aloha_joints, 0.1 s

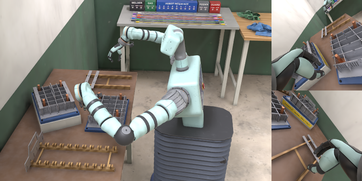R joints 55 86 -21 111 112 -85 42, 520 -312 170, 0 0 -100, 92 40 0, 31, tips 13 17 104, 18 61 105, 3 61 105. L joints 63 70 -26 99 124 -86 12, 549 230 159, 0 -12 -99, -60 80 -10, 14, tips 12 -26 105, 18 -53 105, 4 -53 105. Torso joints 180. Base. Camera 18 1536 1105, 17 -84 -52, -98 -20 0
[1.104, 1.216, -0.451, 1.721, 2.169, -1.508, 0.213, 0.17, 0.012, -0.026, 0.105, 0.018, -0.053, 0.105, 0.004, -0.053, 0.105, 0.963, 1.503, -0.369, 1.941, 1.961, -1.491, 0.732, 0.39, 0.013, 0.017, 0.104, 0.018, 0.061, 0.105, 0.003, 0.061, 0.105, 0.180, 0.000, 0.000, 0.000]

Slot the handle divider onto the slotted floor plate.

[1.109, 1.243, -0.463, 1.655, 2.087, -1.481, 0.268, 0.18, 0.012, -0.026, 0.105, 0.018, -0.052, 0.105, 0.004, -0.052, 0.105, 0.964, 1.503, -0.369, 1.941, 1.961, -1.491, 0.733, 0.39, 0.013, 0.017, 0.104, 0.018, 0.061, 0.105, 0.003, 0.061, 0.105, 0.180, 0.000, 0.000, 0.000]
